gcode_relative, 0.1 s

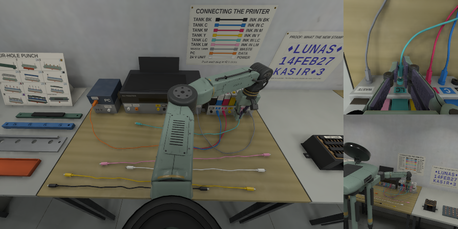R 753 -356 45, 0 0 -100, 1 100 0, 11. Base. Head 0 45. Camera 237 0 570, 71 0 -71, 0 -100 0

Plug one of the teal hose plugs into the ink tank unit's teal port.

G91 G1 X2.4 Y-0.5 Z0.0 A0.0 B0.0 C0.0 S0.0
